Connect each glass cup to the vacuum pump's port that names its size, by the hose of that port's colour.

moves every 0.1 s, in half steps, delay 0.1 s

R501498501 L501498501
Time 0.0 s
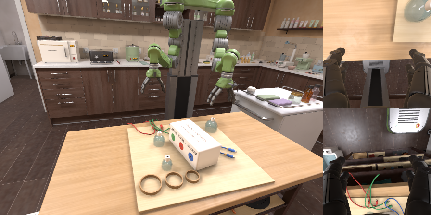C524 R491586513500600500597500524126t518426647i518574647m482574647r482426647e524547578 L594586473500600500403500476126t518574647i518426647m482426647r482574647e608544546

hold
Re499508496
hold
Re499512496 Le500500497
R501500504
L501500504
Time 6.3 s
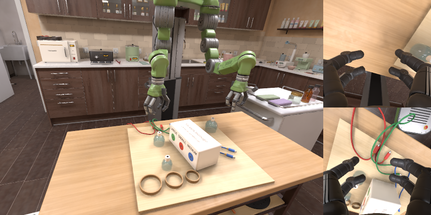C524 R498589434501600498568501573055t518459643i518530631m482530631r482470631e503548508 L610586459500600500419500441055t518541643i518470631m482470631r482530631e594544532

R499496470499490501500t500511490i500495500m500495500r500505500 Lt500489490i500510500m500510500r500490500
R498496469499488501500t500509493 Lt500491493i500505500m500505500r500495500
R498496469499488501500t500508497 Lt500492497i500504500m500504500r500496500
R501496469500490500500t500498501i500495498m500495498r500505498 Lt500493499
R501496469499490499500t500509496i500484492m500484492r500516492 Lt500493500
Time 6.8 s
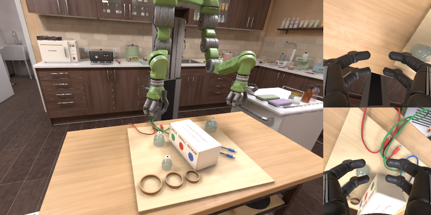C524 R498589425500600498560502580034t518474631i518524631m482524631r482476631e503547499 L610586459500600500419500441030t518526631i518480631m482480631r482520631e594544532

R501496469497488500500t500501499i500498499m500498499r500502499
R498498469499488501500t500503499i500504502m500504502r500496502 Lt500495500
R499498470500488500500i500509504m500509504r500491504 Lt500496497i500508496m500508496r500492496
R501498469500486500500t500500501 Lt500499500i500501500m500501500r500499500
R501500469499486501500 Lt500497498i500506497m500506497r500494497
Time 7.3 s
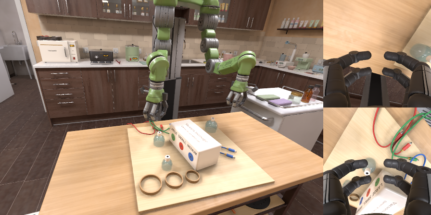C524 R498589416501600498551501586030t518476630i518522630m482522630r482478630e502544491 L610586459500600500419500441018t518518630i518485629m482485629r482515629e594544532

R502504470499488501500 Lt500500501i500497502m500497502r500503502
R502508476500488500500 Li500497501m500497501r500503501
R502508482500488500500
R502510487500490500500
R503510492500492500500
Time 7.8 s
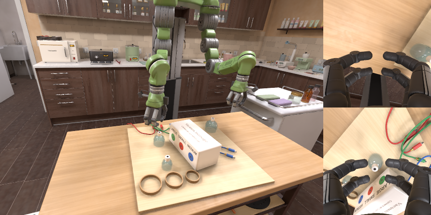C524 R498591408500600499540501592031t518476631i518523630m482523630r482477630e502543484 L610586459500600500419500441019t518518630i518483630m482483630r482517630e594544532

R504510496
R503508497500496500500
R501506501
R500502503501498501500
hold
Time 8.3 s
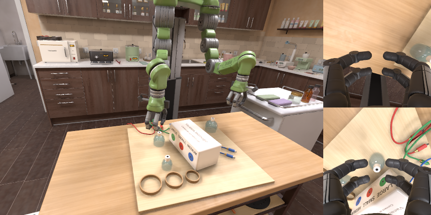C524 R499594406500600500537500593031t518476631i518523630m482523630r482477630e502543483 L610586459500600500419500441020t518518630i518482630m482482630r482518630e594544532

hold
R500498503
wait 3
R501496504 L501498504
L500496506
hold
hold
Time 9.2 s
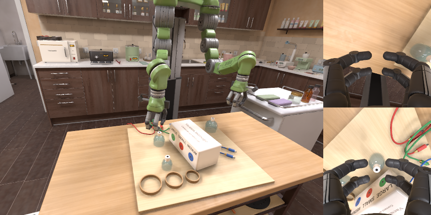C524 R499594406500600500536500593031t518476631i518523630m482523630r482477630e502543483 L610586459500600500419500441020t518518630i518482630m482482630r482518630e594544532

hold
R501512504
R501528504499500499500
R501534504
R500530503
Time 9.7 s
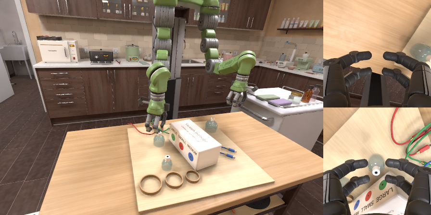C524 R499599407500600500536500593031t518476631i518523630m482523630r482477630e502544484 L610586459500600500419500441020t518518630i518482630m482482630r482518630e594544533

R500524503
R500518503
R501512504
R501504504
hold
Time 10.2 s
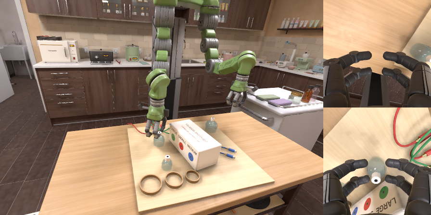C524 R499604407500600500536500593031t518476631i518523630m482523630r482477630e502545484 L610586459500600500419500441020t518518630i518482630m482482630r482518630e594544533

R500498503
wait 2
Rt500506500i500495500m500495500r500505500
hold
Rt500506500
Ri500495500m500495500r500505500
Rt500502500i500495500m500495500r500500501
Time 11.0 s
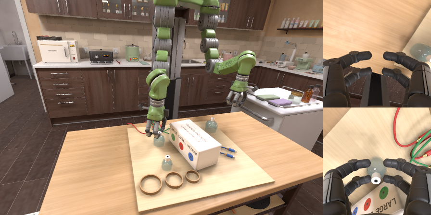C524 R499604407500600500536500593020t518482631i518519630m482519630r482481630e502545484 L610586459500600500419500441020t518518630i518482630m482482630r482518630e594544533

Rt500502500r500499500
Rt500503500i500495500m500495500
Rt500504499i500495500m500495500
Rt500504500i500495500m500498500
Rt500504500i500495500m500501500
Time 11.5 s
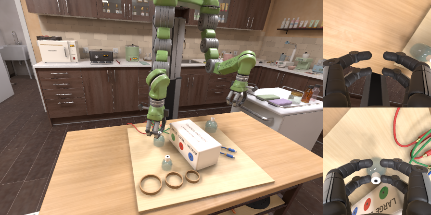C524 R499604407501600500536500593009t518486630i518512630m482512631r482480631e502545484 L610586459500600500419500441020t518518630i518482630m482482630r482518630e594544533

Rt500503500i500495500
Rt500503500i500495500
Rt500503500i500496500
Rt500503500
Rt500503500
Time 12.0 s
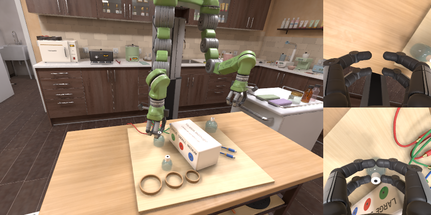C524 R499604407500600500536500593000t518492631i518506631m482514631r482480631e502545484 L610586459500600500419500441020t518518630i518482630m482482630r482518630e594544533

Rt500504500
Rt500502500
Rt500501498i500495497m500496498r500504498
hold
Rt500501498r500504499
Ri500496498
Rm500497499
hold
hold
hold
Ri500497498
hold
Rt500501499
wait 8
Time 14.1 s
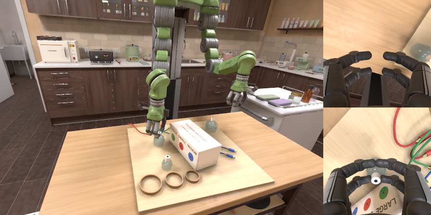C524 R499604407500600500536500593000t518492630i518504630m482513630r482481630e502545484 L610586459500600500419500441020t518518630i518482630m482482630r482518630e594544533

Ri500498499
hold
Rt500501499
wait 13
R500486503
R500472503
R500450503
R501430504
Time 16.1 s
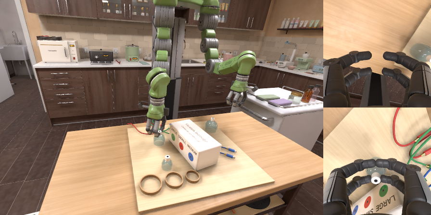C524 R499601407500600500536500593000t518491630i518504630m482513630r482481631e502545484 L610586459500600500419500441020t518518630i518482630m482482630r482518630e594544533

R500418503 L501498504
R503418503
R506420503500502500500
R515428505
R541454511501506501500
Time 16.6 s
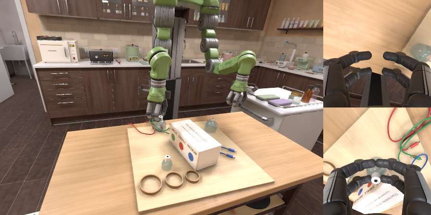C524 R500580407500600499537501593000t518491630i518504630m482513630r482481631e503537482 L610586459500600500419500441020t518518630i518482630m482482630r482518630e594544533

R566480517501510501500
R577494520500512500500e525492512 Le500500497
R579496521501512499500
R579496521501512499500
R577498520499512499500
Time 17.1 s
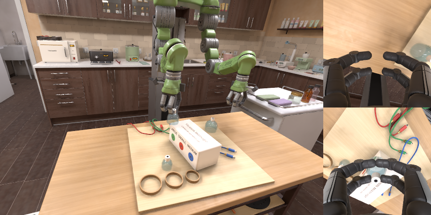C524 R516576411500600500545500590000t518491630i518504630m482513630r482481631e508536484 L610586459500600500419500441020t518518630i518482630m482482630r482518630e594544533

R575498520499512499500e525498506 Le500500497
R576498519501512499500t500502499
R577496520500512500500
R577496520499512499500
R577498520499510499500
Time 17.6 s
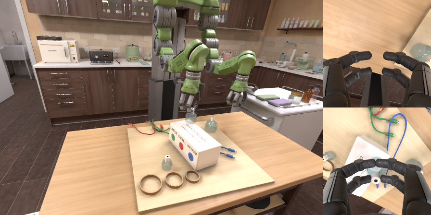C524 R539576416499600500556501583000t518491630i518504630m482513630r482481631e517536486 L610586459500600500419500441020t518518630i518482630m482482630r482518630e594544532

R577500520501510499500
R573512518501512499500
R566528517499510499500
R562540515499510499500
R559546515499510499500
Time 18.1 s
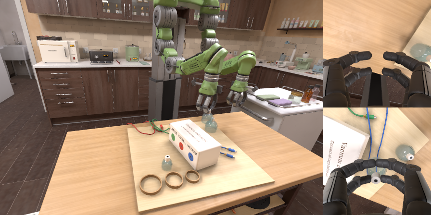C524 R558580420500600500564501577000t518491630i518504630m482513631r482481631e524539486 L610586459500600500419500441020t518518630i518482630m482482630r482518630e594544532

R556550515499508499500
R556550515499508499500
R559546515499508499500t500501499
R559546515499508499500
R548546512499508499500
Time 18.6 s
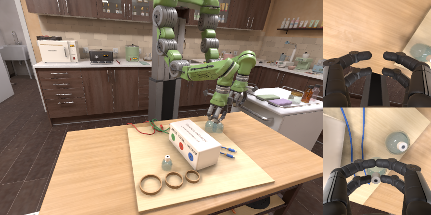C524 R573593423499600500569501572000t518491630i518504630m482513631r482481631e530542486 L610586459500600500419500441020t518518630i518482630m482482630r482518630e594545532

R534544509500506497500
R517534506
R504520504499500499500
R499508501
R497502503
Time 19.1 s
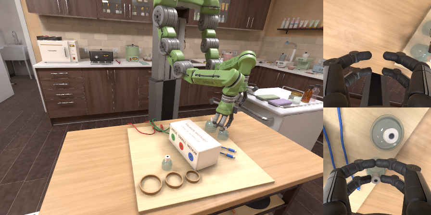C524 R581603424500600500572500569000t518491630i518504630m482513631r482481631e533543486 L610586459500600500419500441020t518518630i518482630m482482630r482518630e594545533

hold
hold
hold
hold
hold
R497498503
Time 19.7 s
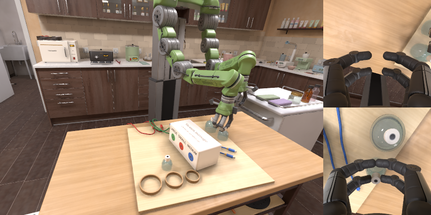C524 R581604424500600500572500569000t518491630i518504630m482513630r482481631e533544486 L610586459500600500419500441020t518518630i518482630m482482630r482518630e594544532

hold
Rt500502499
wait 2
Rt500500499i500499499m500498499r500502499
Rt500494500i500508500m500503499r500499499
Rt500487501i500517501m500509500r500496500
Rt500485501i500519500m500510500r500495500
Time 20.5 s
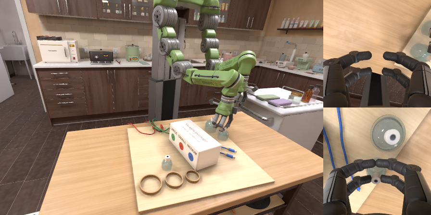C524 R581604424500600500572500569003t518488630i518507630m482514630r482481630e533544486 L610586459500600500419500441020t518518630i518482630m482482630r482518630e594545532

Rt500490501
Rt500496500i500507500
Ri500502500
hold
hold
hold
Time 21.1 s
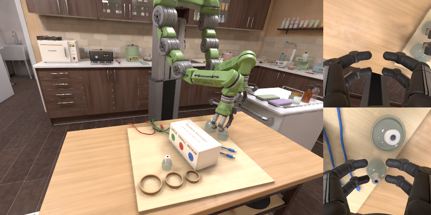C524 R581604424500600500572500569032t518476631i518524630m482523630r482476630e533544486 L610586459500600500419500441020t518518630i518482630m482482630r482518630e594544532

R499494501
R499484501
R492462494499504499500
R479434481499512496500
R460426467497520494500
R440440449494524494500
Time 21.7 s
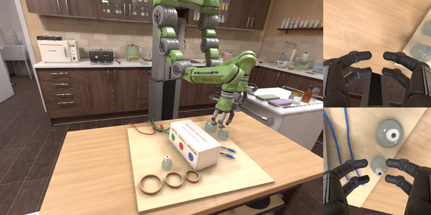C524 R578594421502600498576499565032t518476631i518524630m482523630r482476630e531542484 L610586460500600500419500441020t518518630i518482630m482482630r482518630e594544532

R426456440493524496500
R419466436494522497500
R418474435494520497500
R416480436494520497500
R414486439494520497500
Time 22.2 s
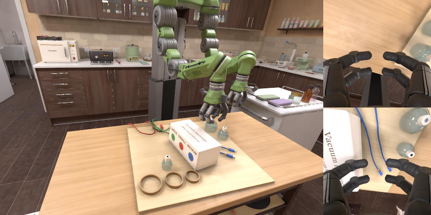C524 R557584404506600492588498547032t518476631i518524630m482523630r482476630e523540477 L610586459500600500419500441020t518518630i518482630m482482630r482518630e594544532

R412488440493518498500
R411490442493518498500
R411494444493520498500
R411498444492520497500
R411504447492520497500
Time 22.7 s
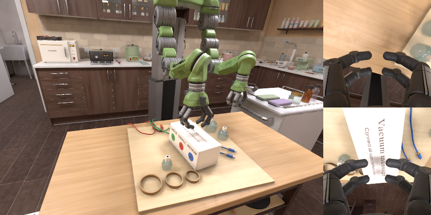C524 R533582387507599486595498531032t518476631i518524630m482523630r482476630e513537469 L610586459500600500419500441020t518518630i518482630m482482630r482518630e594545532

R412514449492520497500
R415528452492522497500
R432546460490522501500
R458562477490520504500
R482560493490514504500
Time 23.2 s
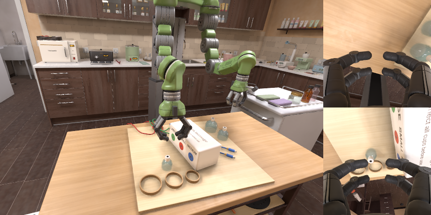C524 R511590373505597478599498512032t518476631i518524630m482523630r482476630e506536464 L610586459500600500419500441020t518518630i518482630m482482630r482518630e594545533

R497538500493508504500
R504518504
hold
hold
hold
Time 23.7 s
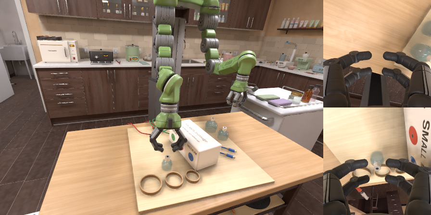C524 R510598372502597475600500507032t518476631i518524630m482523630r482476630e506537466 L610586460500600500419500441020t518518630i518482630m482482630r482518630e594545533

hold
hold
hold
R501496504
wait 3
R503512500
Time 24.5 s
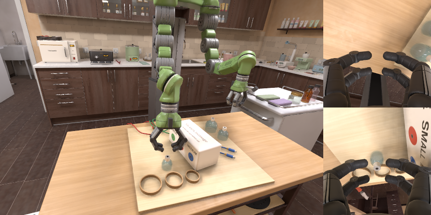C524 R510598372502597474600500507032t518476631i518524630m482523630r482476630e506538466 L610586459500600500419500441020t518518630i518482630m482482630r482518630e594545533

R504528499499502501500
R504532499
R501528501
R500520503
R500514503
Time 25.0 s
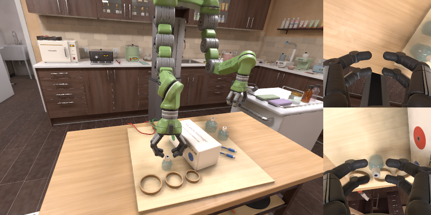C524 R511605371501597474600501506032t518476631i518524630m482523630r482476630e507537465 L610586459500600500419500441020t518518630i518482630m482482630r482518630e594545533

R500510503
R500506506
hold
hold
hold
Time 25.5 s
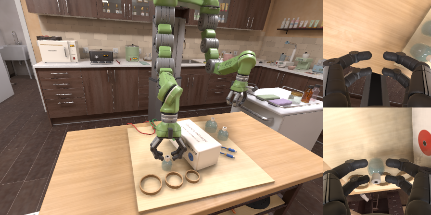C524 R511608372501597474600500506032t518476631i518524630m482523630r482476630e507537465 L610586459500600500419500441020t518518630i518482630m482482630r482518630e594545533

hold
Rt500506500i500495500m500495500r500505500
hold
Rr500505500
Rt500503500i500495500m500495500r500505500
Ri500495500m500495500r500505500
Rt500502500i500495500m500495500r500502500
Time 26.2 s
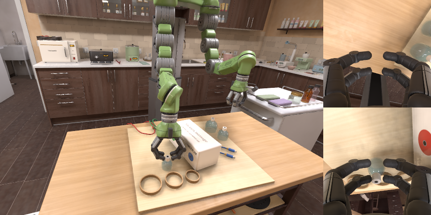C524 R511608372501597474600500506021t518482631i518519630m482518630r482481631e507537465 L610586459500600500419500441020t518518630i518482630m482482630r482518630e594545533

Rt500503500i500495500m500495500r500499500
Rt500504500i500495500m500501500
Rt500504500i500495500m500501500
Rt500504500i500495500
Rt500504500i500495500
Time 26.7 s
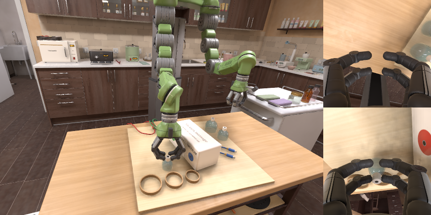C524 R511608372501597474600501506007t518487631i518510630m482516631r482482631e507537465 L610586459500600500419500441020t518518630i518482630m482482630r482518630e594545533

Rt500504500i500495500
Rt500504500i500496500
Rt500504500i500497500
Rt500504500
Rt500499499i500499499m500499499r500501499
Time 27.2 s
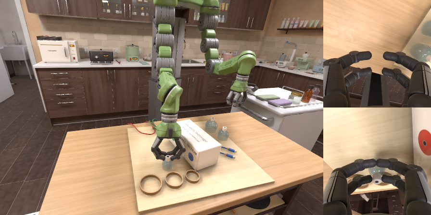C524 R511608372501597474600500506000t518492631i518506631m482516631r482482631e507537465 L610586459500600500419500441020t518518630i518482630m482482630r482518630e594545533

Rt500501498i500495497m500495498r500504498
Rr500505498
Rr500504499
hold
R500496503
hold
hold
hold
hold
hold
hold
Ri500497499
hold
Rt500501499
Ri500497498
hold
hold
hold
hold
hold
hold
hold
Ri500498499
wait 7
Rt500501499
hold
hold
hold
hold
hold
R500486503
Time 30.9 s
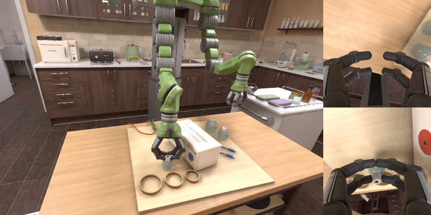C524 R511608371501597474600500506000t518491630i518504630m482514630r482483630e507537465 L610586459500600500419500441020t518518630i518482630m482482630r482518630e594545533

R501472504
R501448504
R503430509500498500500
R509426524500496500500
R519434543500492500500
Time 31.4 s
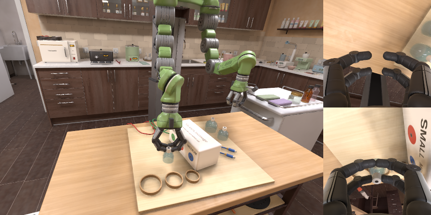C524 R512594373501596474600500507000t518491630i518504630m482514630r482483630e507538468 L610586459500600500419500441020t518518630i518482630m482482630r482518630e594545533

R524440554500488500500
R527446557500488500500
R528452561501488499500
R530458563503486500500
R531472567501486501500
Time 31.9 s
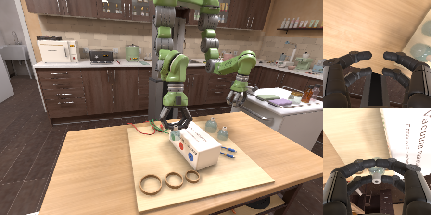C524 R518581388505596474598500518000t518491630i518504630m482514630r482483630e508543479 L610586459500600500419500441020t518518630i518482630m482482630r482518630e594544532

R534488573501484501500
R534498576501484499500
R535498577501484499500
R535500577503484500500
R537500576501484501500
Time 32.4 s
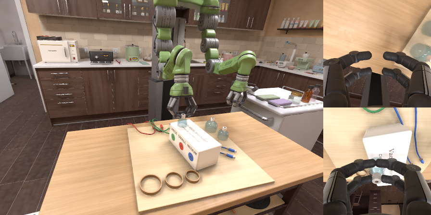C524 R528579408508596475595500532000t518491630i518504630m482514630r482483630e510549494 L610586459500600500419500441020t518518630i518482630m482482630r482518630e594544532

R537500576500484500500
R534500576501484499500
R534500576503484500500
R535500574500484500500
R535502574500484500500
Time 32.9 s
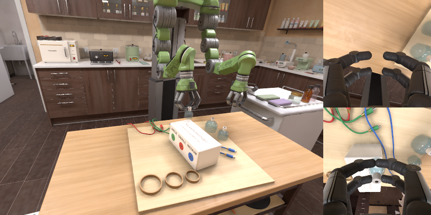C524 R537579428511596476589501546000t518491630i518504630m482514630r482483630e508552509 L610586459500600500419500441020t518518630i518482630m482482630r482518630e594544532

R534508573501484499500
R531524567501484499500
R528542561500486500500
R524550557500488500500
R524552554501490499500t500502499
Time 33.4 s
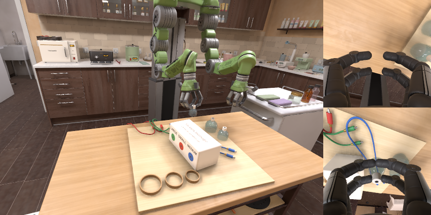C524 R545588445514596478582501557000t518491630i518504630m482514630r482483630e504555523 L610586460500600500419500441020t518518630i518482630m482482630r482518630e594544532

R523556550501490499500
R518562541500490500500
R511564526
R504560510
R500542503
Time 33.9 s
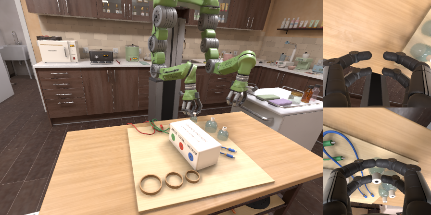C524 R549605453515597479578501562000t518491630i518504630m482514630r482483630e499556531 L610586460500600500419500441020t518518630i518482630m482482630r482518630e594544532

R499524501
hold
hold
hold
R500500503
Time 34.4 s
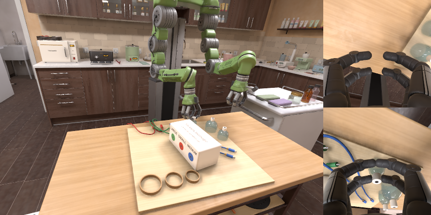C524 R549608453516597479578501562000t518491630i518504630m482514630r482483630e498557531 L610586460500600500419500441020t518518630i518482630m482482630r482518630e594544532

Rt500501499
Rt500497499i500503499m500499499r500501499
Rt500490501i500512500m500504500r500498500
Rt500487501i500518500m500507500r500495500
Rt500489501i500516501m500507501
hold
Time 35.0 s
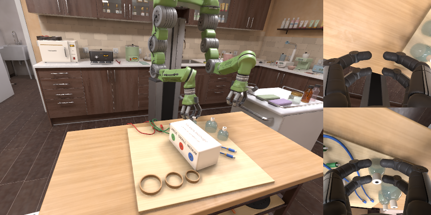C524 R549608453516597479578501562020t518481631i518516630m482519630r482480630e498557531 L610586459500600500419500441020t518518630i518482630m482482630r482518630e594544532

Ri500504500
Ri500501500m500501500
Rt500501500
Ri500499500
R499496501
R499488501
R497474500
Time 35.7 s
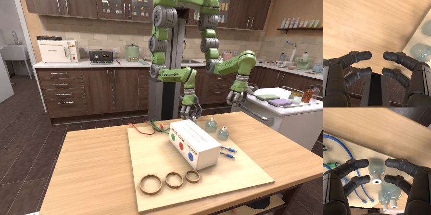C524 R549607453516597479578501562028t518478631i518522630m482522631r482478630e499557531 L610586460500600500419500441020t518518630i518482630m482482630r482518630e594544532

R488454487503498506500
R472440471507498513500
R449454449511498514500
R426476435515496513500
R407490437514496512500
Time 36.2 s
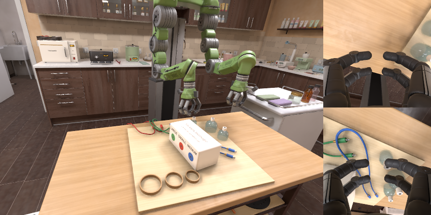C524 R541597445509599485577503564028t518478631i518522630m482522631r482478630e505555520 L610586460500600500419500441020t518518630i518482630m482482630r482518630e594544532

R396498447510496507500
R391502458506496506500
R389504468503496506500
R387504475501494507500
R386506476501494507500
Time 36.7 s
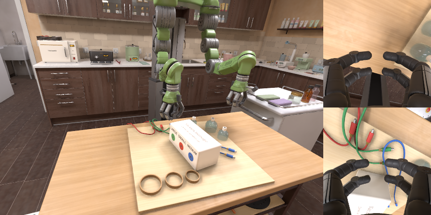C524 R512597433504600493574502567028t518478631i518522630m482522631r482478630e505553511 L610586459500600500419500441020t518518630i518482630m482482630r482518630e594544532

R386510479503494506500
R389516482506492506500
R401528487506492506500
R417536491507492504500
R449532496506492503500
